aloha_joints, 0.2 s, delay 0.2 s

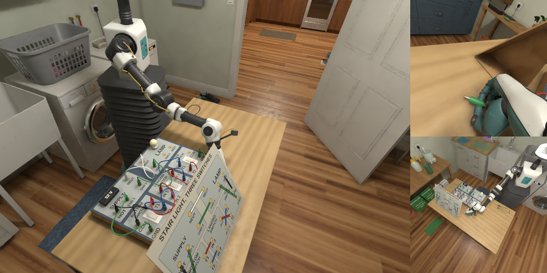R joints 49 23 37 -14 -60 69, 615 -550 -6, 19 5 -98, 26 -96 0, 0, tips 18 36 104, 19 56 106, 7 44 70, -9 40 62, -20 39 55. Torso joints 368. Base. Camera 619 -1214 830, -11 73 -67, 99 17 3
[0.864, 0.393, 0.648, -0.247, -1.047, 1.210, 0.00, 0.018, 0.036, 0.104, 0.019, 0.056, 0.106, 0.007, 0.044, 0.070, -0.009, 0.040, 0.062, -0.020, 0.039, 0.055, 0.368, 0.000, 0.000, 0.000]

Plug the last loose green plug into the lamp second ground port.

[0.862, 0.393, 0.657, -0.245, -1.055, 1.208, 0.00, 0.020, 0.053, 0.095, 0.023, 0.039, 0.096, 0.007, 0.044, 0.065, -0.010, 0.040, 0.059, -0.021, 0.039, 0.053, 0.368, 0.000, 0.000, 0.000]
